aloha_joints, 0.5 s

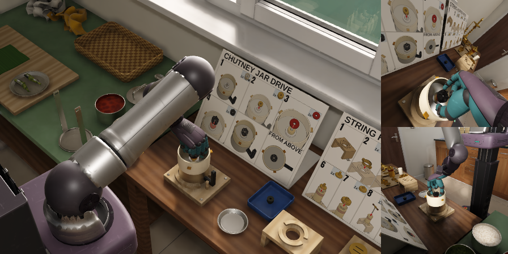R joints -4 74 42 89 90 -76 -28, 524 170 126, 0 0 -100, 44 -90 0, 25, tips 15 19 124, 15 74 126, 6 43 74, -10 40 66, -22 39 59. Torso joints 820. Base. Camera -172 -655 1313, 45 55 -71, 77 -64 0
[-0.069, 1.293, 0.737, 1.545, 1.578, -1.325, -0.496, 0.26, 0.015, 0.019, 0.124, 0.015, 0.074, 0.126, 0.006, 0.043, 0.074, -0.010, 0.040, 0.066, -0.022, 0.039, 0.059, 0.820, 0.000, 0.000, 0.000]

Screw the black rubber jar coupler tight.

[0.144, 1.147, 0.597, 1.902, 0.696, -0.678, -0.925, 0.25, 0.015, 0.019, 0.124, 0.015, 0.074, 0.125, 0.006, 0.043, 0.074, -0.010, 0.041, 0.066, -0.021, 0.039, 0.060, 0.821, 0.000, 0.000, 0.000]
